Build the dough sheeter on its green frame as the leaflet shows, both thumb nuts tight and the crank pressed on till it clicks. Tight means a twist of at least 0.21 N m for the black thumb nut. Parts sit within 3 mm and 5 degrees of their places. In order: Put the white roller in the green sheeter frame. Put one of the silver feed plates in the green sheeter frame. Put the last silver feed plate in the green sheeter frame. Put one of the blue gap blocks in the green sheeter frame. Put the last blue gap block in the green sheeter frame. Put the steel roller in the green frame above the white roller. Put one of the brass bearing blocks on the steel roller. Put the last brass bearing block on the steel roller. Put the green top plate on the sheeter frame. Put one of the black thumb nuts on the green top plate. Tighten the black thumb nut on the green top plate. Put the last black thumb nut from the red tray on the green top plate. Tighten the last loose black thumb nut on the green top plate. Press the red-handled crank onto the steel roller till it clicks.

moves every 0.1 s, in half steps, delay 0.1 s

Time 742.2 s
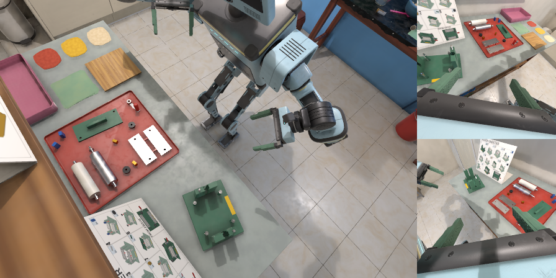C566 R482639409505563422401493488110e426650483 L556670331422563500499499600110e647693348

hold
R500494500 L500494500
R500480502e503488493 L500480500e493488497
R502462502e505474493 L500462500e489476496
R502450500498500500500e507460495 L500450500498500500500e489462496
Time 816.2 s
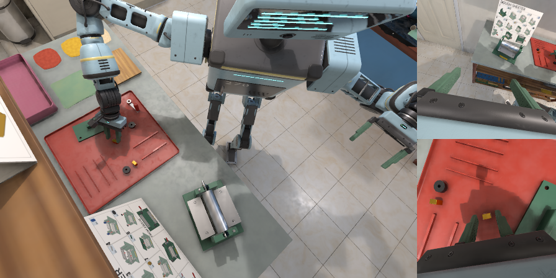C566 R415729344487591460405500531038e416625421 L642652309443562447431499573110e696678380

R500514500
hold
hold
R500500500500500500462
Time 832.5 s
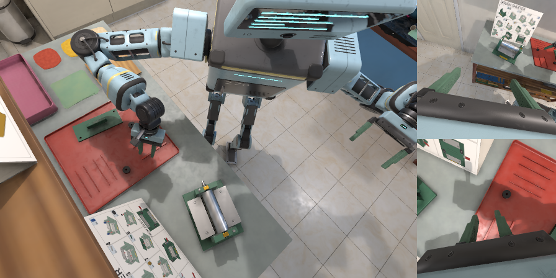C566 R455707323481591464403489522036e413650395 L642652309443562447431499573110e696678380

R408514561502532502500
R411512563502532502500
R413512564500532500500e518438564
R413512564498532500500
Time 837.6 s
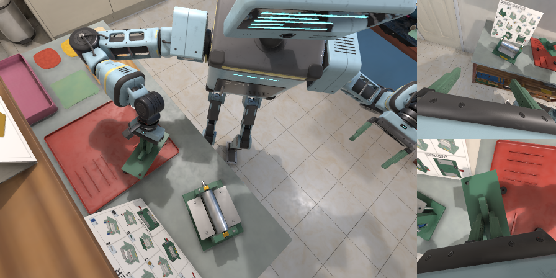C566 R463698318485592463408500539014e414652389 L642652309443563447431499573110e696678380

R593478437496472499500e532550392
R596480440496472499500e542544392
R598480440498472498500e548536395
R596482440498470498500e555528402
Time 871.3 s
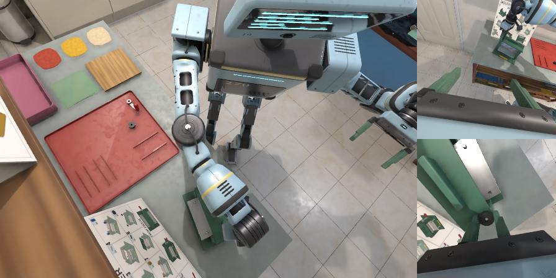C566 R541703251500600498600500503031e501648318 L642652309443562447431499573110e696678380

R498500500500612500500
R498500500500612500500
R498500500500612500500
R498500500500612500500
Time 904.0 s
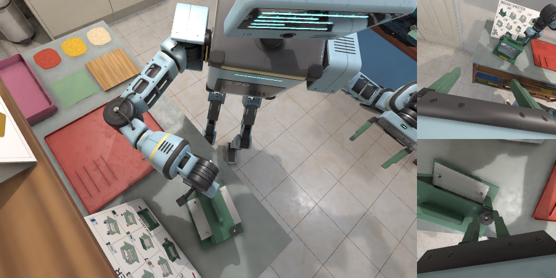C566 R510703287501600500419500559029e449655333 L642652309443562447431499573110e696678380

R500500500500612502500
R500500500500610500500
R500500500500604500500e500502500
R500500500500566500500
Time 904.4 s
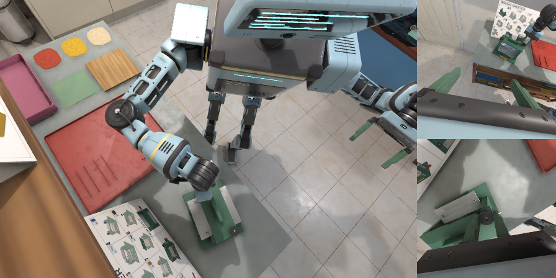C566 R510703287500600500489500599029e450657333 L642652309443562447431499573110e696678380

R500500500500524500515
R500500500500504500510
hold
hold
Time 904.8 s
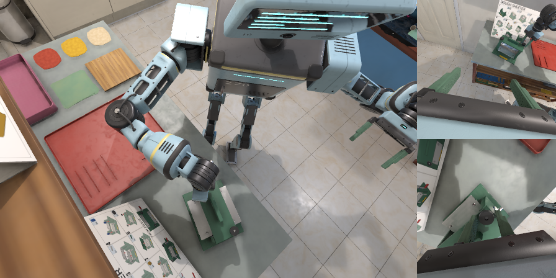C566 R510703287500600500509500600039e450657333 L642652309443562447431499573110e696678380

R500500500500490500500
R500500500500452500500
R500500500500412500500
R498500500500394500500
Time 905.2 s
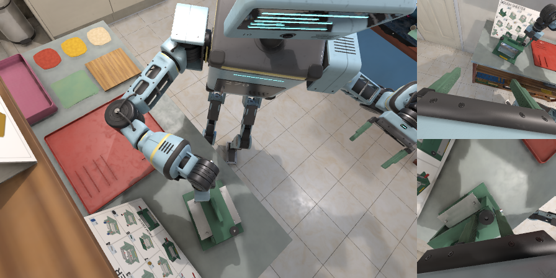C566 R510703287500600500475500597039e450656333 L642652309443562447431499573110e696678380

R500500500500388500500
R500500500500388500500
R500500500500388500500
R500500500500388500500
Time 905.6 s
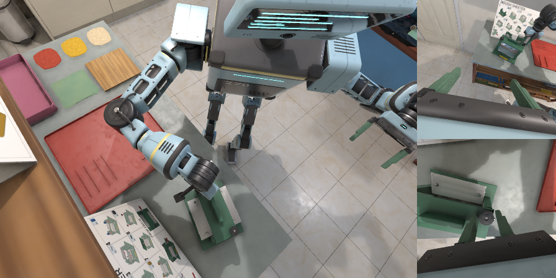C566 R510703287500600500411500546039e449655333 L642652309443562447431499573110e696678380

R500500500500388498500
R500500500500388498500
R500500500500388500500e500488498
R500500500500388500500
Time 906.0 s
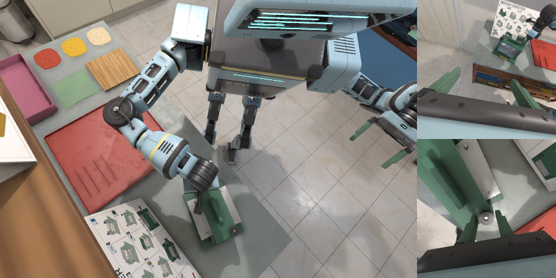C566 R510703287500600500403500475039e449654333 L642652309443562447431499573110e696678380

R500500500500388500500
R500500500500390500500
R502500500500388500500
R500500500500388500500
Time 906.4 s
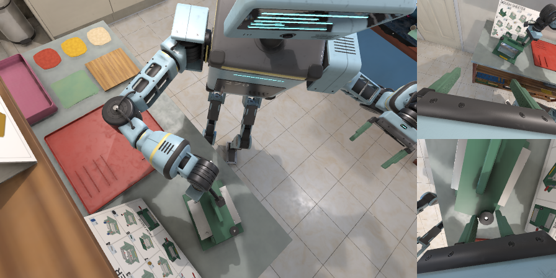C566 R510703286500600500463500407039e449652333 L642652309443562447431499573110e696678380

R500500500500388498500
R500500500502388498500
R500500500500390500500
R500500500500388500500e500488498
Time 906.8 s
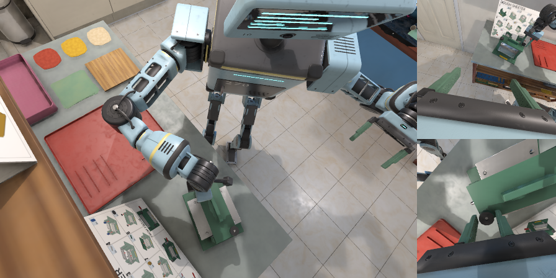C566 R510703287500600501535500406039e449652333 L642652309443562447431499573110e696678380

R500500500500388500500
R500500500500390500500
R500500500500388500500
R500500500500388500500
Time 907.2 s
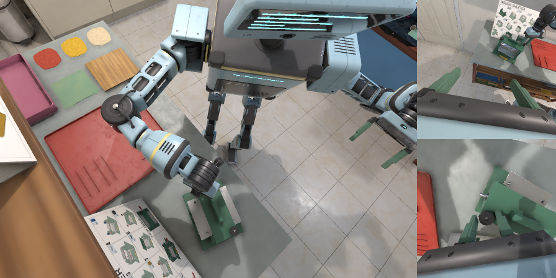C566 R510703286500600500593500463039e449650332 L642652309443562447431499573110e696678380

R500500500500390500500
R500500500500390500500
R500500500502396500500
R500500500502434500500
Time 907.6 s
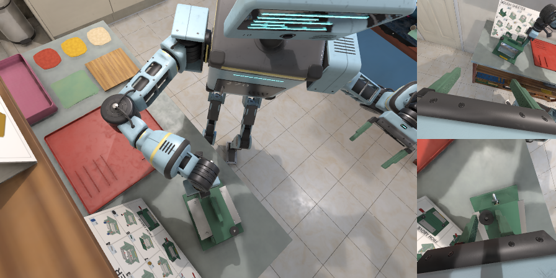C566 R510703286500600500590500544039e449649332 L642652309443562447431499573110e696678380

hold
hold
R500500500500500500461
hold
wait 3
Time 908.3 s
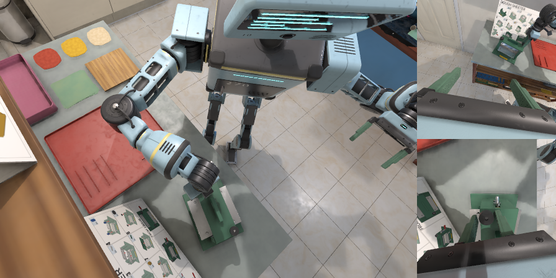C566 R510703286500600501580500561039e449649332 L642652309443562447431499573110e696678380

hold
hold
hold
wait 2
R500500500500546500500
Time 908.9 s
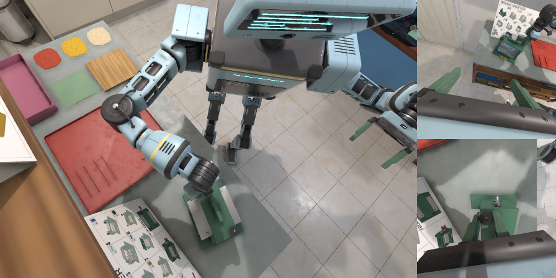C566 R510703286500600501580500561030e449649332 L642652309443562447431499573110e696678380

R500500500498594500500e498498502
R500500500498610500500
R500500502500610500500
R500500502500612500500
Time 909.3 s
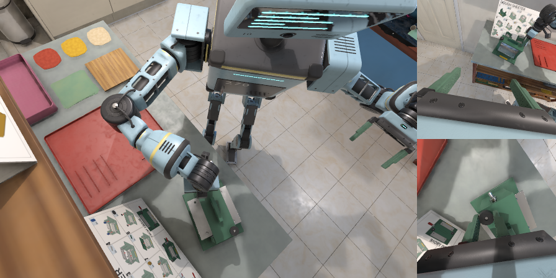C566 R510703286500600500600500500030e449649333 L642652309443562447431499573110e696678380

R500500502500612500500
R500500502502612500500e500500500
R500500500502610500500
R500500500500612502500
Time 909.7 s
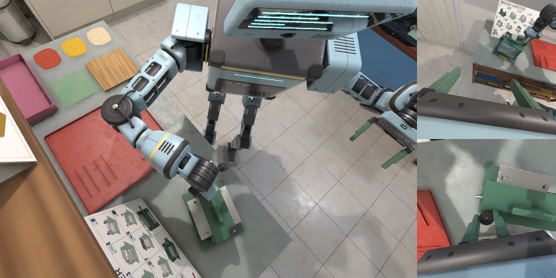C566 R510703286500600500567500426030e449650333 L642652309443562447431499573110e696678380

R500500500500612502500
R500500500500612500500
R500500500500612500500
R500500500500612500500e500502500
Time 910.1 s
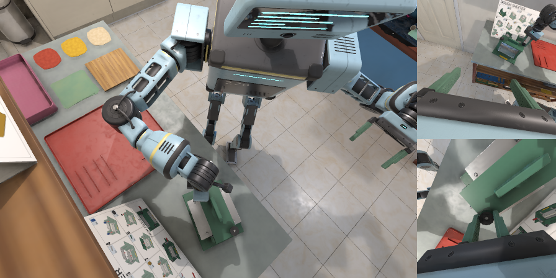C566 R510703286500600500489500401030e449652333 L642652309443562447431499573110e696678380

R500500500500612500500
R500500500500610500500
R500500500500610500500
R500500500500612500500
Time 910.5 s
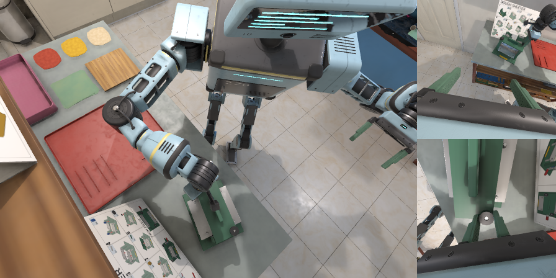C566 R510703287500600500413500450030e449653333 L642652309443562447431499573110e696678380

R500500500500612500500e500502500
R500500500500612500500
R500500500500612500500
R500500500500612500500
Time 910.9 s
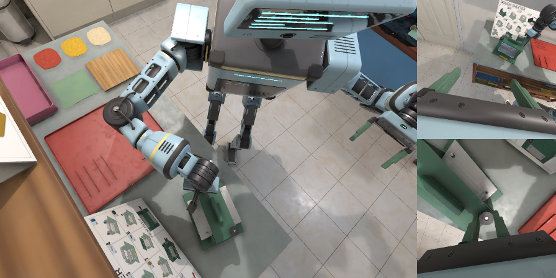C566 R510703287500600500405500531030e449655333 L642652309443562447431499573110e696678380

R500500500500612500500
R500500500500612500500e502502500
R500500500500612500500
R500500500500612500500
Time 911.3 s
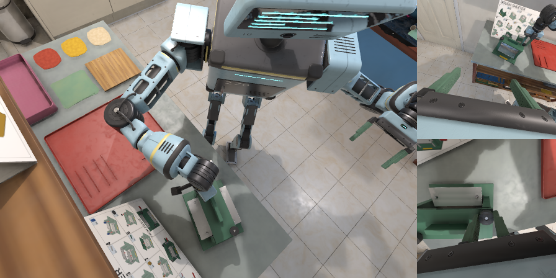C566 R510703287500600500460500591030e449656333 L642652309443562447431499573110e696678380

R500500500500604500500
R500500500500564500500
R500500500500524500514
R500500500500504500509
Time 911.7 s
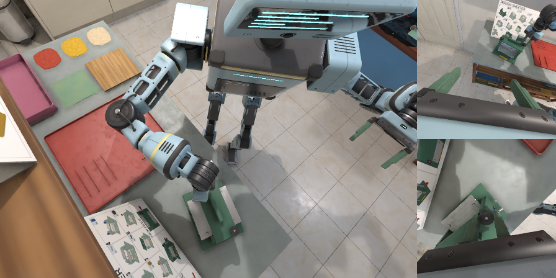C566 R510703287500600500508500600030e450658333 L642652309443562447431499573110e696678380

hold
hold
R500500500500492500500
R500500500500454500500
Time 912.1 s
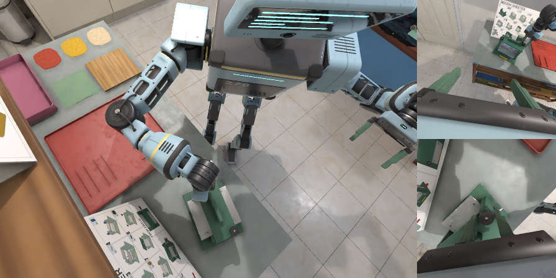C566 R510703287500600500506500600039e450658333 L642652309443562447431499573110e696678380

R500500500500412500500
R498500500500392500500
R498500500500390500500
R500500500500388500500
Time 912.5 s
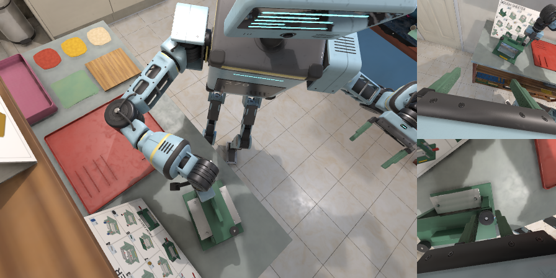C566 R510703287500600500446500584039e450657333 L642652309443562447431499573110e696678380

R500500500500388500500e498486498
R500500500500390500500
R500500500500388500500
R502500500500388500500
